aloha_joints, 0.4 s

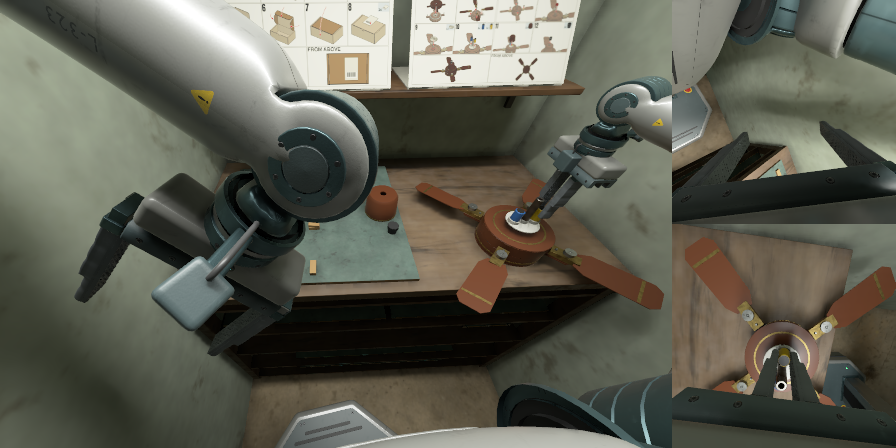R joints 91 85 -84 100 -89 97 115, 471 -613 130, 0 0 -100, -99 17 0, 20. L joints 130 4 -96 135 -40 102 -80, 276 147 290, 2 71 -70, 30 67 68, 128. Torso joints 709. Base. Camera 133 -19 554, 67 -13 -73, -19 -98 0
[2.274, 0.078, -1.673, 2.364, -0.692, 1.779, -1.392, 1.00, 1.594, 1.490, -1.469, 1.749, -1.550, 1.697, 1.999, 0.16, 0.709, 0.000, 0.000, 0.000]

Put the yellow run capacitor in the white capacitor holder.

[2.273, 0.078, -1.673, 2.364, -0.692, 1.778, -1.391, 1.00, 1.583, 1.492, -1.474, 1.753, -1.554, 1.680, 2.001, 0.00, 0.709, 0.000, 0.000, 0.000]
